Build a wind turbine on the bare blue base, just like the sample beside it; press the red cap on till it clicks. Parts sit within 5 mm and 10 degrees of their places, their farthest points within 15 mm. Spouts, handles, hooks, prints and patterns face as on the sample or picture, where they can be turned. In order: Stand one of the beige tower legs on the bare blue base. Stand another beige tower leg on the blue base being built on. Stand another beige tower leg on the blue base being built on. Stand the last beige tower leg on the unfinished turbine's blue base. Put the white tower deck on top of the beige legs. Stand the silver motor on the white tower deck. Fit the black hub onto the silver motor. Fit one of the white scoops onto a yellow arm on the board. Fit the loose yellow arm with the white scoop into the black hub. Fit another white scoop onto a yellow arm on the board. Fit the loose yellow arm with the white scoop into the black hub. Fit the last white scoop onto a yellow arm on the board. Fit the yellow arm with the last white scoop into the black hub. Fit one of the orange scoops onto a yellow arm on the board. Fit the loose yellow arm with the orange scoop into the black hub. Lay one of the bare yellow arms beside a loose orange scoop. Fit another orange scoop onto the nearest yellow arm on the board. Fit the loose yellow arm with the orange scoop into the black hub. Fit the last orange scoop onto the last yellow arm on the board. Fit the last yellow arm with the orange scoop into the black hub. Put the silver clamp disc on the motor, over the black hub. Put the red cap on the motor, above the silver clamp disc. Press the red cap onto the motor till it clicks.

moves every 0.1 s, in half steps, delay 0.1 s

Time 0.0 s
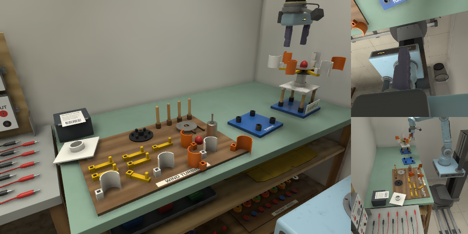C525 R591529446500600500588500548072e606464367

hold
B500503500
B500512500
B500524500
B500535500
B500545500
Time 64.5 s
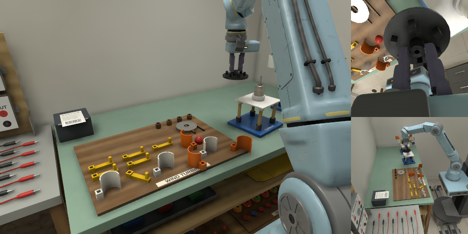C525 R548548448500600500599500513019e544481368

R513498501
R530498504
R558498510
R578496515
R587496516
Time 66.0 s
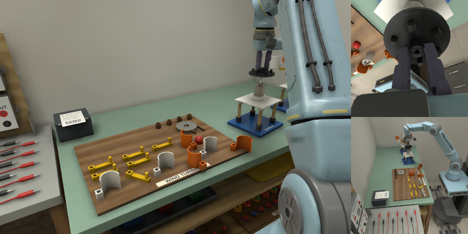C525 R572548452500600500599500512019e554485374

R499502502
R499504502
R499506502
R500506500
R500504500
R500504500
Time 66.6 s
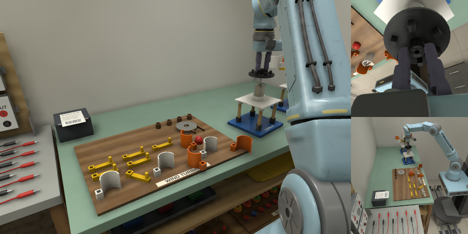C525 R572549453500600500599500512019e554485374

R500508500
R500512500
R500514500
R498518499
R498520499
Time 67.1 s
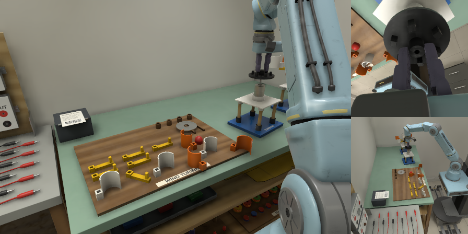C525 R572550452500600500599500512019e554485374

R500518500
R500518500
R500518500
R500518500
R500518500
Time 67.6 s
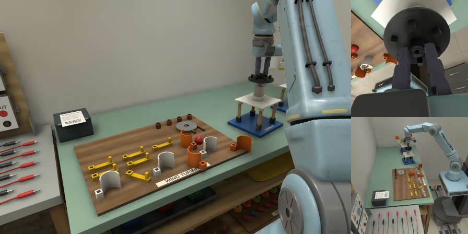C525 R572554452500600500599500512019e554486375

R498520499
R498520499
R499518502
R499516502
R500518500
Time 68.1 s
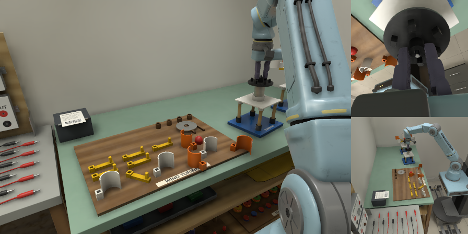C525 R572557452500600500599500512019e554486375

R498518499
hold
hold
R500500500499500502500
hold
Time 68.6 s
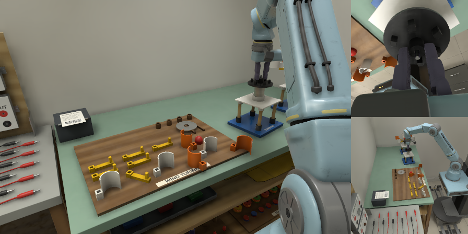C525 R572557452500600500599500512019e554486375

R500502500
hold
hold
hold
R500502500500500500510
R500502500500500500509
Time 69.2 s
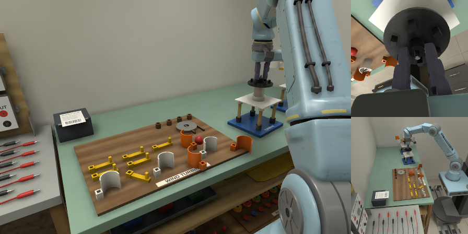C525 R572557453500600500599500512020e554486375

hold
hold
R498490499
R497474498
R493458496
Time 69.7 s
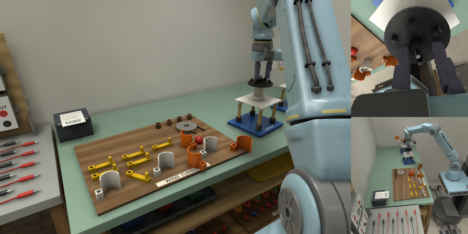C525 R572555452500600500599500512028e554485375

R488448493499504502500
R474464477499516502500
R453502457500528500500
R433536440500538500500
R422554431498546499500
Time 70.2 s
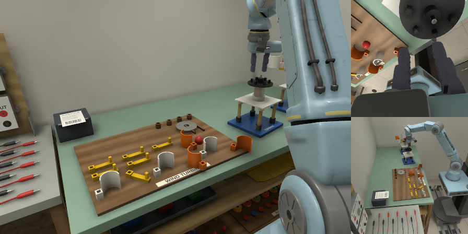C525 R562551444499600500600501493028e548479366

R419560425498548499500
R416562423500548500500
R416560423500550500500
R417558425499550502500
R417560425497550501497
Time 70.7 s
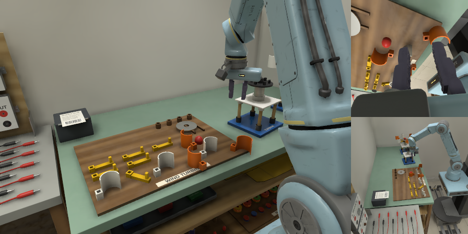C525 R542566425499600500588501453028e539473356

R418560424497550501500
R418560426500548500500
R420558427500546500500
R434548439499540502500
R455534458497528501500
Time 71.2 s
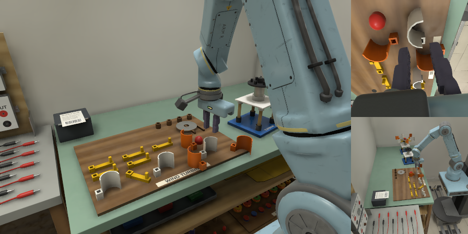C525 R520583404499600500559500419025e527472349

R476518478498516499500
R489506491500506500500
hold
hold
hold
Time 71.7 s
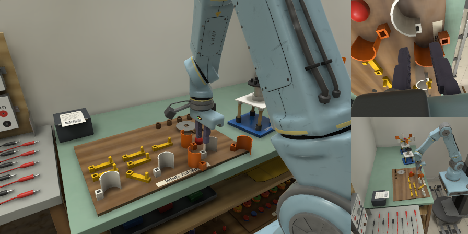C525 R515586400499600500550500414025e522473347

R502508501
R503520499499500497500
R501534498
R501542498
R502546497
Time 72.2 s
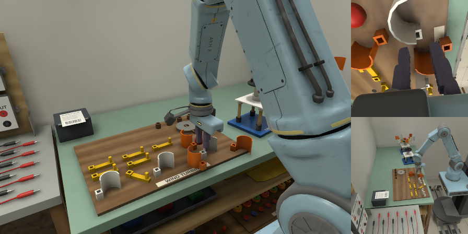C525 R515591400500600499550499414025e520475350

R502546497
R501536498
R500524500
R501510498
R500504500501500498483
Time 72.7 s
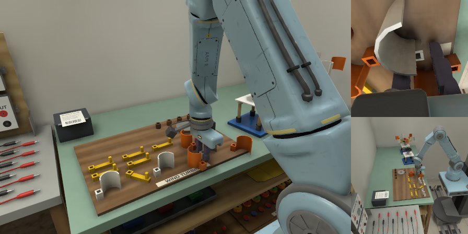C525 R516601399500600499550499414025e518480358

R500500500
hold
hold
hold
hold
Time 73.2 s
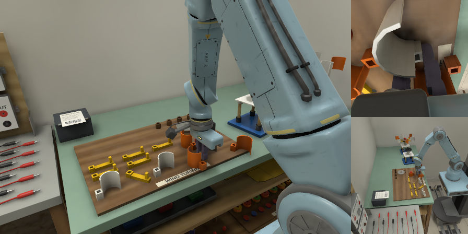C525 R516601399501600500550499414015e517480357

R500498500
R500486500
R496468502
R487440510
R471422520
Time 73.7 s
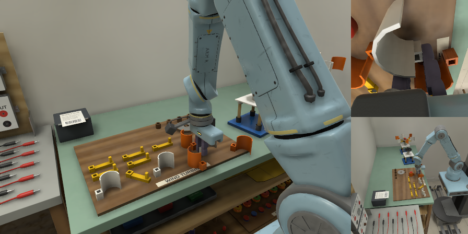C525 R515596400501600500550499414015e518478355

R449426537499498502500
R429442555
R419468563
R419490559502500501500
R438526544
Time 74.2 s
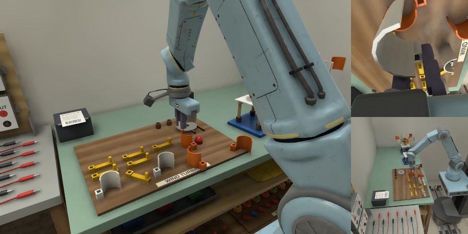C525 R496581414500600500551499414015e512479352

R460554531501500503500
R478558517
R493542507
R500520500
hold
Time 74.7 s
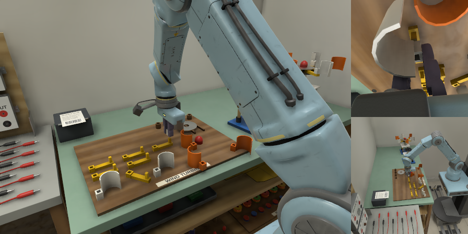C525 R491592418499600500551500414015e506486359

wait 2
R500500500
R498504499
R498506499
R498508499
R500508500
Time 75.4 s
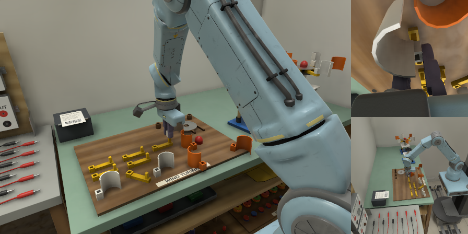C525 R490592418499600500551500414015e506487359

R500506500
R500504500
R500504500
R499506502
R500508500
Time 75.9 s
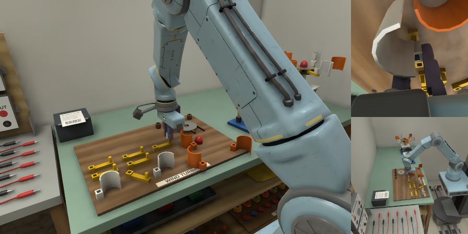C525 R490594418499600500551500414015e505488360

R500510500
R500512500
R500514500
R500514500
R500516500
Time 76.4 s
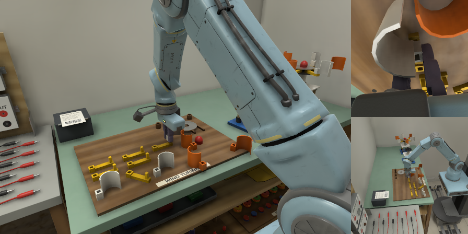C525 R490596418499600500551500414015e504489361

R500516500
R500516500
R500514500
R500518500
hold
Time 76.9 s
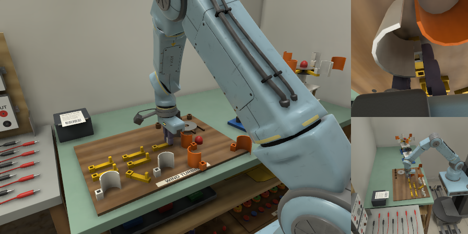C525 R490598418499600500551500414015e504490362

R499500502
R500500500
R500502500
hold
hold
